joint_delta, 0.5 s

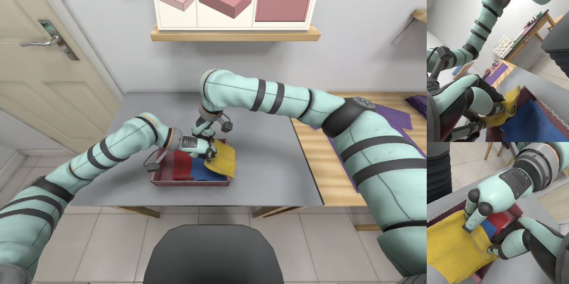R joints 87 33 -64 99 113 -98 21, 448 14 874, 0 -37 -93, -1 93 -37, 0, tips 14 29 105, 19 41 105, 4 39 105. L joints 44 45 -36 126 101 -67 -6, 379 14 876, 0 -37 -93, 0 93 -37, 0, tips 7 -33 104, 18 -37 104, 3 -44 107. Torso joints 178. Base. Head 0 45. Camera 181 1 1281, 54 0 -84, 0 -100 0

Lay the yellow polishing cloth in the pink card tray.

R490447494458457527491500t506544472i494470480m501487492 L458541517500534501443500t512457471i496525482m502518489 B500500500
